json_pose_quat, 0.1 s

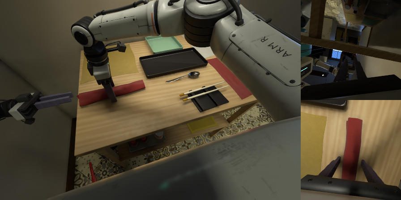R 515 44 14, 0 0 -100, -100 0 0, 83. L 525 224 31, 0 -100 -3, 94 1 -34, 25. Base. Head -17 54. Camera 139 -22 423, 56 -17 -81, -30 -96 0
{"right": {"position": [0.515, 0.044, 0.014], "rotation": [0.001, -0.707, 0.707, 0.000], "gripper": 0.083}, "left": {"position": [0.525, 0.224, 0.031], "rotation": [0.400, 0.412, 0.588, -0.569], "gripper": 0.025}, "base": [0.000, 0.000, 0.000], "head": [-0.300, 0.949]}

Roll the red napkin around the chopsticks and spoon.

{"right": {"gripper": 0.079}}
